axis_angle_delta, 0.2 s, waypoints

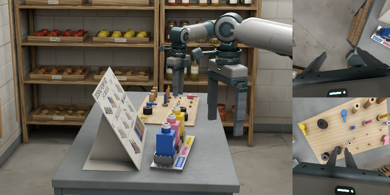R 421 -539 100, 0 1 -100, -85 -53 -1, 28. L 674 310 255, 0 0 -100, 0 -100 0, 128. Base. Camera 1323 1401 679, -35 -90 -27, -93 36 0

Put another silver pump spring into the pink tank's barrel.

right position: -2.2 -3.7 -2.7; rotation: -0.97 0.20 -0.14 0.4
left position: 0.0 0.0 0.0
base: 0.0 0.0 0.0
